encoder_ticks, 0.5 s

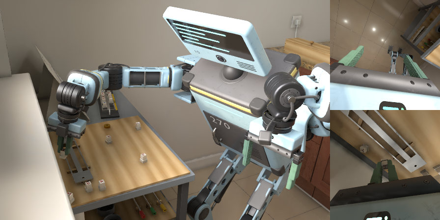R joints 127 36 -83 75 -101 96 0, 657 -284 86, 15 -13 -98, -59 78 -19, 15. L joints 16 127 39 113 128 -90 41, 421 323 229, 0 0 -100, 0 -100 0, 110. Torso joints 290. Base. Camera 1056 626 697, -62 -66 -43, -74 68 3
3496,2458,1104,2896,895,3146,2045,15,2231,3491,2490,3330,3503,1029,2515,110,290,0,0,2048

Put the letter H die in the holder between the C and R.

3469,2757,1146,3191,955,3161,1978,0,2231,3491,2490,3331,3503,1029,2515,110,290,0,0,2048
